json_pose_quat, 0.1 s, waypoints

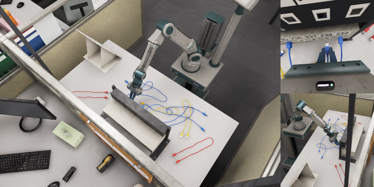R 630 -180 98, 53 0 -85, -1 -100 -1, 13. Base. Camera 1088 348 1431, -35 -33 -88, -63 77 -4
{"arm": {"position": [0.630, -0.180, 0.098], "rotation": [0.004, -0.961, 0.009, -0.275], "gripper": 0.013}, "base": [0.000, 0.000, 0.000]}

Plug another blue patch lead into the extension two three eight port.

{"arm": {"position": [0.638, -0.182, 0.095], "rotation": [0.005, -0.961, 0.009, -0.275], "gripper": 0.000}}
